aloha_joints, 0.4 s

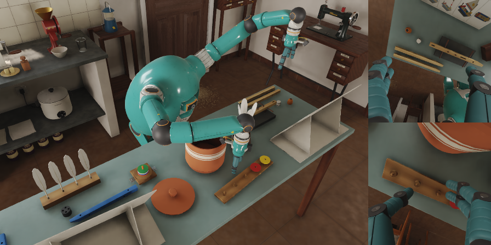R joints 119 72 -77 89 104 -95 -61, 556 -247 103, -3 1 -100, -27 96 2, 58, tips 0 -38 145, 12 37 146, -12 37 146. L joints 160 80 -105 73 -62 113 -64, 505 352 318, -1 0 -100, 0 -100 0, 126, tips 0 75 145, 12 -74 147, -12 -74 147. Torso joints 372. Base. Camera 837 -1033 1007, -44 63 -64, 82 58 0
[2.794, 1.389, -1.835, 1.272, -1.083, 1.974, -1.123, 1.00, 0.000, 0.075, 0.145, 0.012, -0.074, 0.147, -0.012, -0.074, 0.147, 2.077, 1.250, -1.338, 1.554, 1.815, -1.667, -1.065, 0.46, 0.000, -0.038, 0.145, 0.012, 0.037, 0.146, -0.012, 0.037, 0.146, 0.372, 0.000, 0.000, 0.000]

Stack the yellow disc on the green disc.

[2.799, 1.389, -1.834, 1.268, -1.083, 1.979, -1.124, 1.00, 0.000, 0.075, 0.145, 0.012, -0.074, 0.147, -0.012, -0.074, 0.147, 2.117, 0.982, -1.339, 1.350, 1.765, -1.669, -1.506, 0.46, 0.000, -0.038, 0.145, 0.012, 0.037, 0.146, -0.012, 0.037, 0.146, 0.370, 0.000, 0.000, 0.000]
